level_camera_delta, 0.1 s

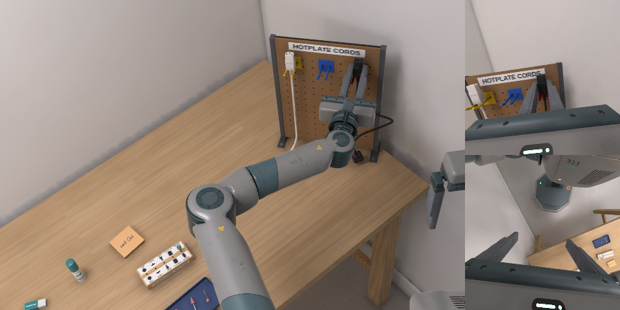R 295 915 554, 0 100 0, -100 0 -6, 128. L 172 1056 1089, 30 -1 95, 95 0 -30, 23. Camera 1429, -11 77 62, 99 14 0

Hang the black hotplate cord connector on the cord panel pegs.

L500502501500500500533
